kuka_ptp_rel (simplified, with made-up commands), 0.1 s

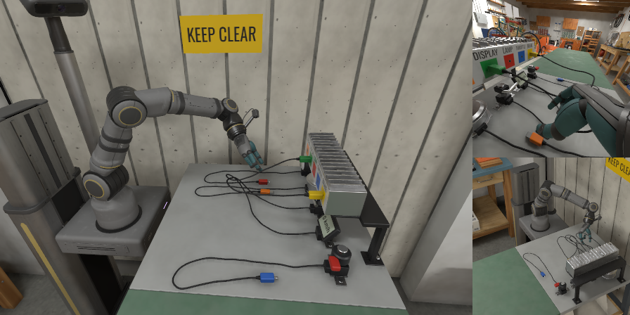R joints 10 22 47 95 112 -82 -20, 538 76 115, 61 -5 -79, -8 -100 0, 21, tips 13 16 104, 13 63 105, 5 37 62. Torso joints 454. Base. Camera 527 -606 536, -8 86 -50, 100 8 -2

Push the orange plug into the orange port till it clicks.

PTP_REL {A1 -0.48, A2 1.54, A3 -0.73, A4 0.99, A5 -1.29, A6 0.89, A7 2.13}
GRIP(21.0)
